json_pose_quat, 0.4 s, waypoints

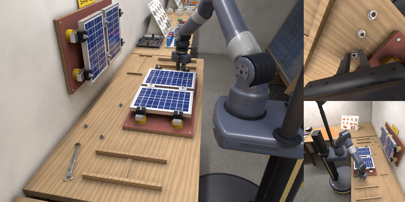R 362 -417 17, 1 0 -100, -81 59 0, 25. Base. Camera 258 873 604, 17 -84 -52, -98 -21 1
{"arm": {"position": [0.362, -0.417, 0.017], "rotation": [0.004, -0.453, 0.891, 0.000], "gripper": 0.025}, "base": [0.000, 0.000, 0.000]}

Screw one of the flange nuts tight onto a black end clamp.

{"arm": {"position": [0.362, -0.416, 0.015], "rotation": [0.004, -0.453, 0.891, -0.001], "gripper": 0.000}}
